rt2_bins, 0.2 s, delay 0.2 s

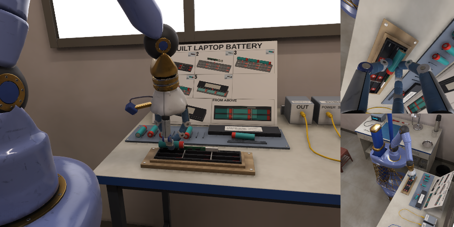R 395 -166 44, 19 0 -98, 98 4 19, 10, tips 0 -21 146, 8 7 144, -4 7 144. Base. Camera -195 -334 315, 91 27 -31, 26 -96 -5

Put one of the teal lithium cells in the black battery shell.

0 128 128 124 128 127 128 255 128 128 128 128 128 128 128 128 128 128 128 128
